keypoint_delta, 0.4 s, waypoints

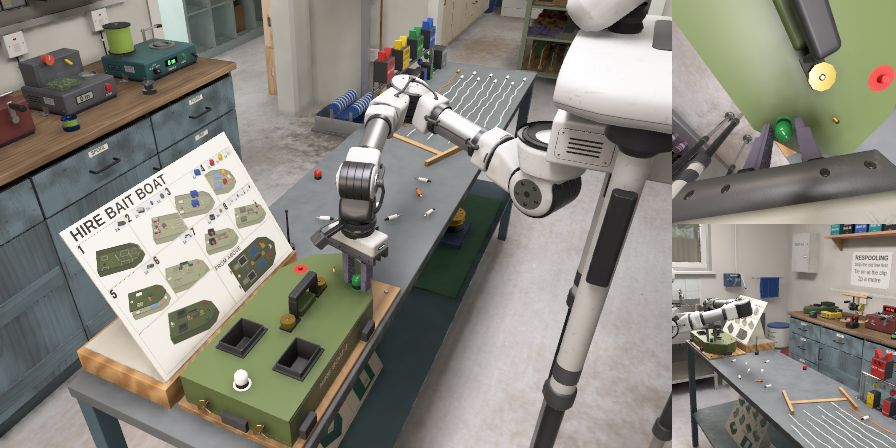R 30 697 864, 0 100 1, -74 0 67, 31. Base. Camera 790, -1 55 84, 100 2 0

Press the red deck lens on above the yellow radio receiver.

R499475501503500496496500503 B500500500
